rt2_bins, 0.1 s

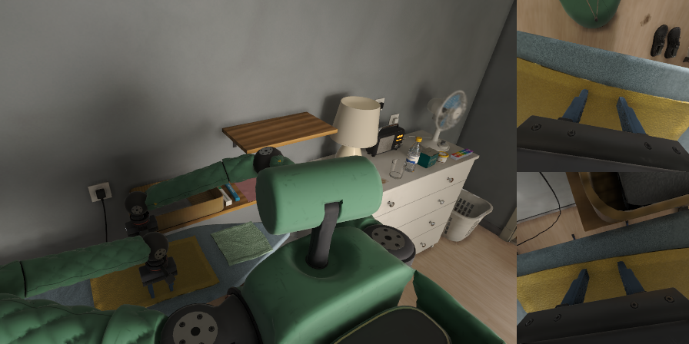R 779 213 15, 0 0 -100, -2 -100 0, 53. L 536 219 16, 0 0 -100, 3 100 0, 53. Base. Camera -256 344 975, 72 -45 -53, -50 -86 4

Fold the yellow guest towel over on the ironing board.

0 128 127 126 128 128 128 133 127 128 126 128 128 128 133 128 128 128
